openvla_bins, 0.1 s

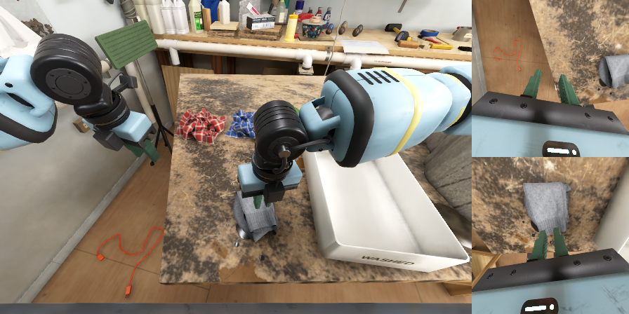R 62 104 413, 0 68 73, 98 -14 14, 15. L -212 -8 420, 7 53 85, 94 25 -23, 36. Base. Head 0 47. Camera 483, 0 -68 -73

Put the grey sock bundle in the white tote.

128 126 135 128 130 130 126 128 128 128 128 128 128 83 128 128 128 128 128
